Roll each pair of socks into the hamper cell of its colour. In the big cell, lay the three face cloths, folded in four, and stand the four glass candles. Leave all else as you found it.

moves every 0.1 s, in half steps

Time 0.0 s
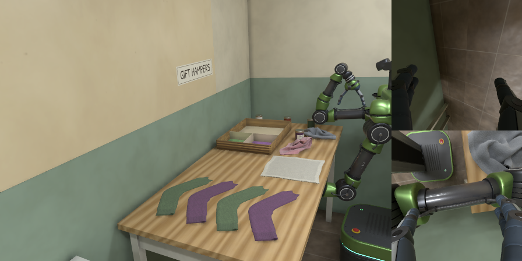C517 R742629756500600500416500555126t500425646i512574647m488574647e703654780 L595773671453588511572545448126t500575645i512426647m488426647e690729650

R502500499 L502498499
L504500486500498500500
L508502469501494502500
L514506438502488501500
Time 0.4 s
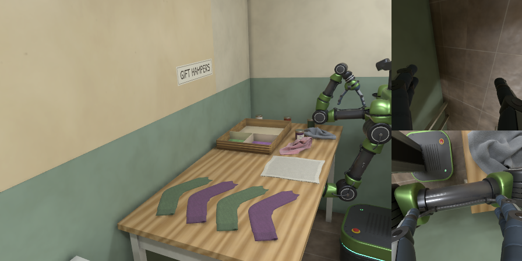C517 R742629756500600500416500555126t500425646i512574647m488574647e703654780 L596773668453588511573545449126t500575645i512426647m488426647e691729649

L522512409503484503500
L529518390503480503500
L537520380503478503500
L543520378503476503500
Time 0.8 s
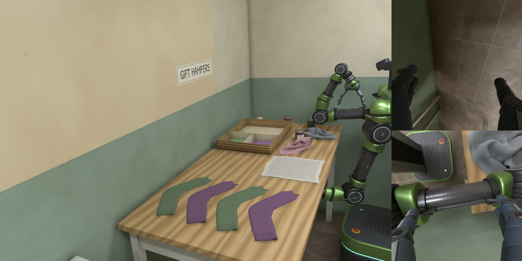C517 R742629755500600500416500555126t500425646i512574647m488574647e703654780 L600776651451587507577547458126t500575645i512426647m488426647e697731644

L547518379503474503500
L554516381503474503500
L561516383503474503500
L568514387501474504500
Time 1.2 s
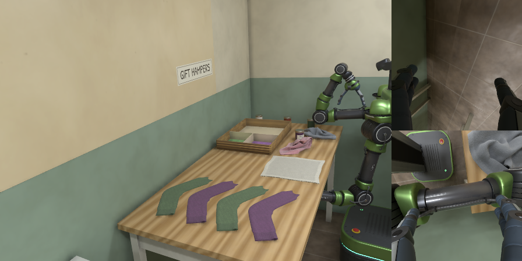C517 R742629756500600500416500555126t500425646i512574647m488574647e703655780 L608779631449586502582550471126t500575645i512426647m488426647e706733640

L573512390501472504500
L579510395501472504500
L583510398501470504500
L579506397502470506500
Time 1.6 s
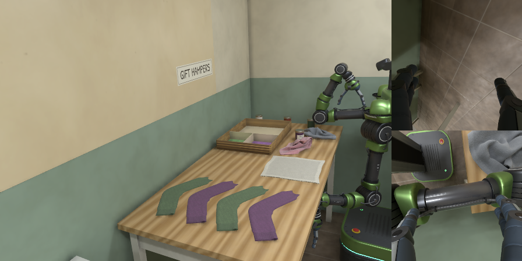C517 R742629756500600500416500555126t500425646i512574647m488574647e703655780 L620781614447585495584552484126t500575645i512426647m488426647e717735639

L569500391502470508500
L559494386503470510500
L554492381501470510500
L556492382501470510500
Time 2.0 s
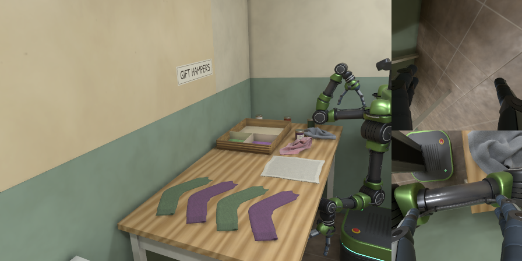C517 R742629756500600500416500555126t500425646i512574647m488574647e703655780 L629780596444582488583556499126t500575645i512426647m488426647e723735640

L561490383498470509500
L568490387498470509500
L573488390496468509500
L579488395497468511500
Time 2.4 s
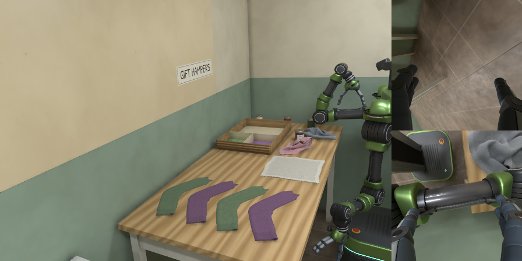C517 R742629756500600500416500555126t500425646i512574647m488574647e703655780 L640778577443579478579561512126t500575645i512426647m488426647e724735641

L584488400496468509500
L579490411496472509500
L569490429496478507500
L549492453497484505500
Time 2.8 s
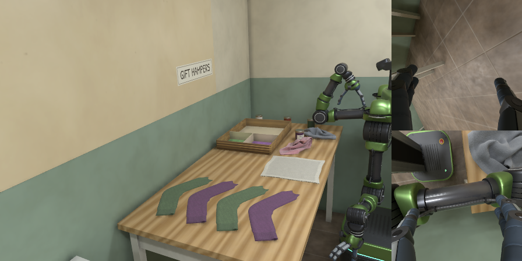C517 R742629755500600500416500555126t500425646i512574647m488574647e703655780 L651777563442575468573565522126t500575645i512426647m488426647e725735643

L528494473
hold
hold
hold
L502500499
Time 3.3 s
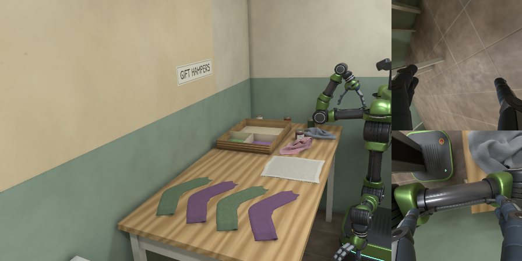C517 R742629756500600500416500555126t500425646i512574647m488574647e703655780 L654776561443575466572565524126t500575645i512426647m488426647e725735643

hold
R502496499 L502498499
R502492499e500494500 L500492500e500494500
R502484499e500486500 L500484500e500486500
R502476499e500478500 L500474500e500476500
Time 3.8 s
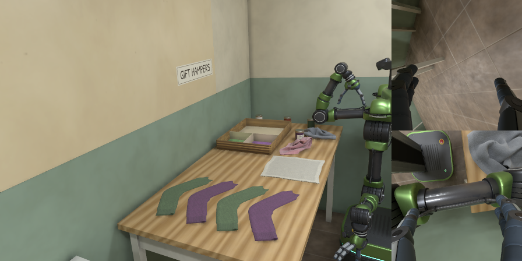C517 R742628755500600500416500555126t500425646i512574647m488574647e703654780 L654775561443575466572565524126t500575645i512426647m488426647e725734643

R504468501e501468502 L502466499e501466502
R504458501e501460502 L502458499e501456502
R504450501e500452500 L502450499e501448502
R502442499e500444500 L501442502e500444500
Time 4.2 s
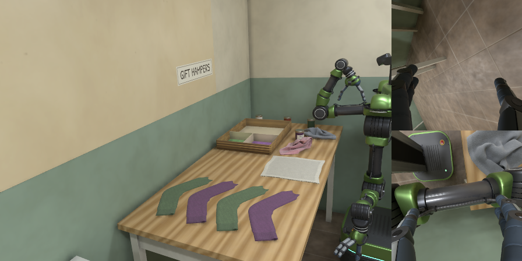C517 R742621756500600500416500555126t500425646i512574647m488574647e703647780 L654768561443575466572565524126t500575645i512426647m488426647e725728643

R502434499e498436501 L501434502e500444500
R502432499e498434501 L500432500e499444498
R502434499e498436501 L502432499e499444498
R502440499e500440500 L502438499e500444500
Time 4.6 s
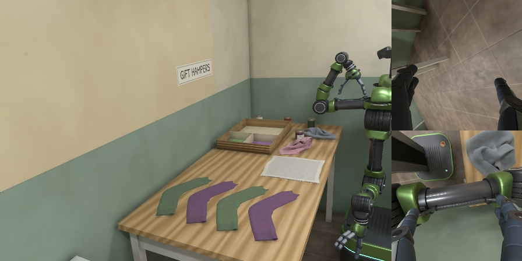C517 R742611756500600500416500555126t500425646i512574647m488574647e703637780 L654758561443575466572565524126t500575645i512426647m488426647e725719643

R502442499e500444500 L502442499e500444500
R502444499e500444500 L500444500e500444500
R502446499e500448500 L500446500e500444500
R502444499e500446500 L500444500e500444500
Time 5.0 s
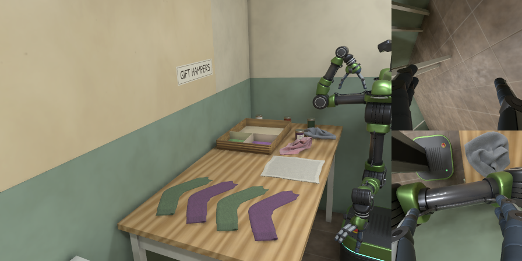C517 R742602755500600500416500555126t500425646i512574647m488574647e703628780 L654749561443575466572565524126t500575645i512426647m488426647e725710643

R502442501e500444500 L502442499e500444500
R504442501e501444502 L502442499e500444500
R504444501e501446502 L502444499e500444500
R504446499e500448500 L502446499e500444500
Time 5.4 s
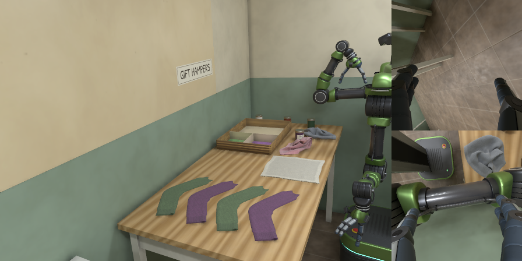C517 R742593756500600500416500555126t500425646i512574647m488574647e703619780 L654740561443575466572565524126t500575645i512426647m488426647e724701643

R502444499e500446500 L500442500e500444500
R502444499e500446500 L500442500e500444500
R502444499e500446500 L500442500e500444500
R502446499e500446500 L502444499e501444502
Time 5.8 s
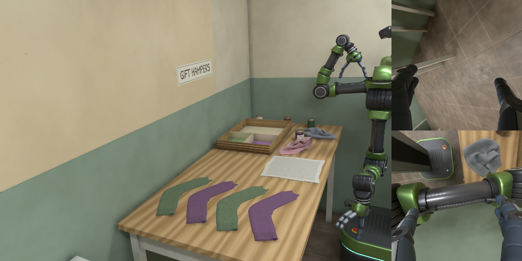C517 R742584756500600500416500555126t500425646i512574647m488574647e703610780 L654731561443575466572565524126t500575645i512426647m488426647e724692643

R502442499e500444500 L502442499e500444500
R502442499e500444500 L502442499e500444500
R504444499e500444500 L502442499e501444502
R504446501e500448500 L502444499e501444502
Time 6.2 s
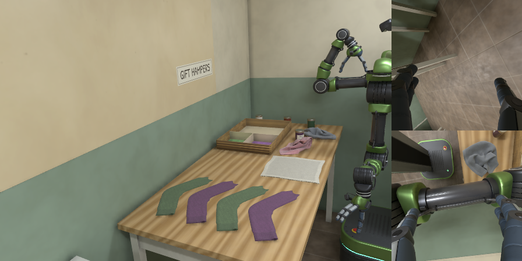C517 R742575755500600500416500555126t500425646i512574647m488574647e703601780 L654722561443575466572565524126t500575645i512426647m488426647e724683643

R504444501e501446502 L502442499e500444500
R502444501e501446502 L502444501e501444502
R502442499e500444500 L501442502e500444500
R502444499e500446500 L501444502e500444500
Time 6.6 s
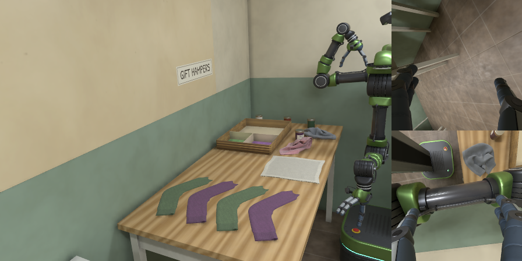C517 R742566756500600500416500555126t500425646i512574647m488574647e703592780 L654713561443575466572565524126t500575645i512426647m488426647e725674643

R502444499e500444500 L500444500e500444500
R504444499e500446500 L502444499e500444500
R504444499e500446500 L502442499e500444500
R504444499e500446500 L502444499e500444500
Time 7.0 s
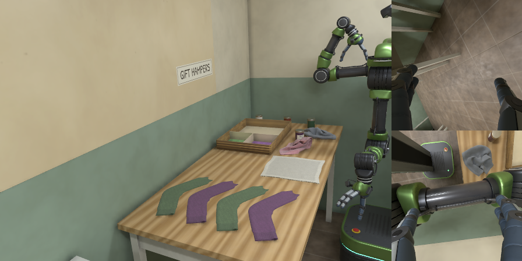C517 R742557755500600500416500555126t500425646i512574647m488574647e703583780 L654704561443575466572565524126t500575645i512426647m488426647e725665643

R502444501e500444500 L502442499e500444500
R502444501e500444500 L502442499e500444500
R502444501e500446500 L502444499e500444500
R504444499e500446500 L502444499e500444500
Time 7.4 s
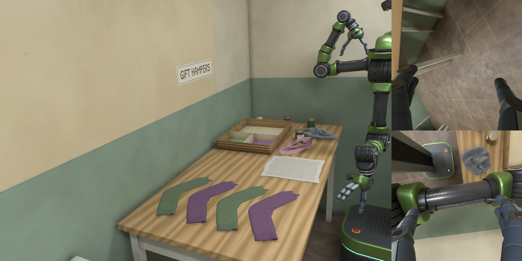C517 R742548756500600500416500555126t500425646i512574647m488574647e703574780 L654695561443575466572565524126t500575645i512426647m488426647e725656643

R504444499e500444500 L502444499e500444500
R504444499e500444500 L502442499e500444500
R502446499e500448500 L502446499e500444500
R502452499e502454499 L502450499e501444502
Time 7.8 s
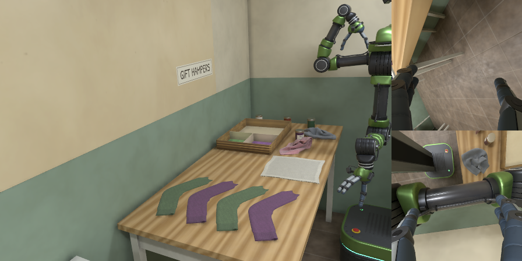C517 R742539755500600500416500555126t500425646i512574647m488574647e703566780 L654687561443575466572565524126t500575645i512426647m488426647e724647643

R502460499e502462499 L502460499e502448501
R504468501e502470499 L502468501e502458501
R504478501 L502478501e501472502
hold
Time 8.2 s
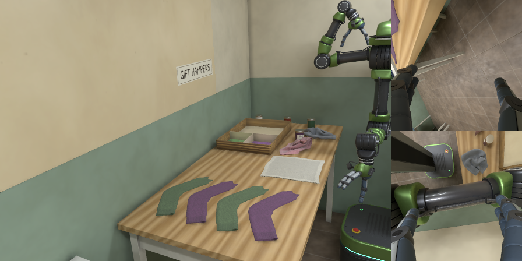C517 R742535756500600500416500555126t500425646i512574647m488574647e703560780 L654682561443575466572565524126t500575645i512426647m488426647e725640643

L500492500
hold
hold
hold
L496484485497496503500
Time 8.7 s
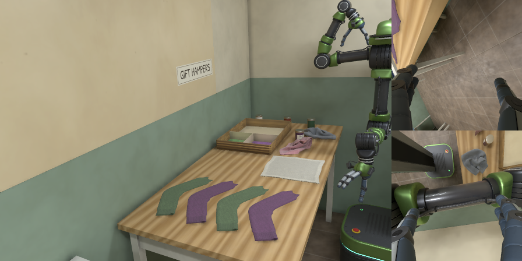C517 R742534756500600500416500555126t500425646i512574647m488574647e703560780 L654682561443575466572565524126t500575645i512426647m488426647e725640643

L489470468493490506500
L476448444490484509500
L467430426487478512500
L460416416485474514500
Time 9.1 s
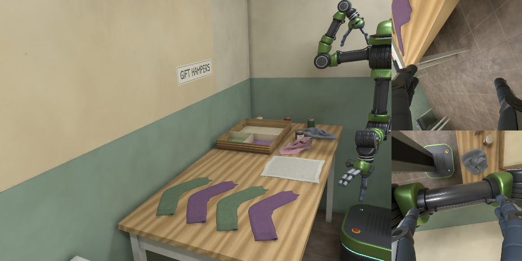C517 R742534756500600500416500555126t500425646i512574647m488574647e703560780 L650675554443571459567569526126t500575645i512426647m488426647e722640639

L459410414485472514500
L459404414484472517500
L460400418484470517500
L463396421485470519500
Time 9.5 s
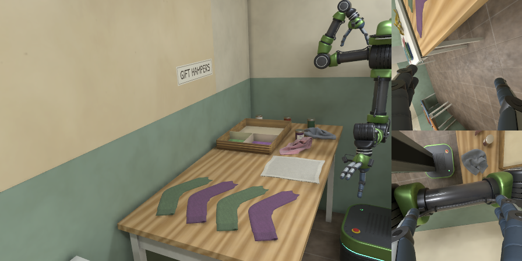C517 R742534756500600500416500555126t500425646i512574647m488574647e703560780 L643661540445562445557577529126t500575645i512426647m488426647e714639630

L466394422485470519500
L469390426485472521500
L470388430485472521500
L473384433486472523500
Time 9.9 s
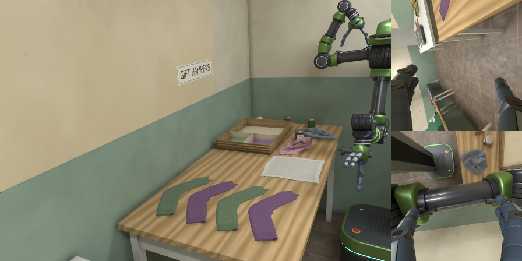C517 R742534755500600500416500555126t500425646i512574647m488574647e703560780 L638643527449552431543585531126t500575645i512426647m488426647e707636621

L476382436488470522500
L477378440488470524500
L478378444488472524500
L476378451489472526500
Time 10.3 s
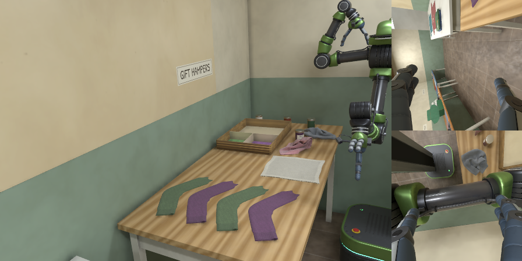C517 R742534755500600500416500555126t500425646i512574647m488574647e703560780 L633624517455541421527591531126t500575645i512426647m488426647e699632612

L468380461489474528500
L450386479494476529500
L431392499495478528500
L417396515500480529500
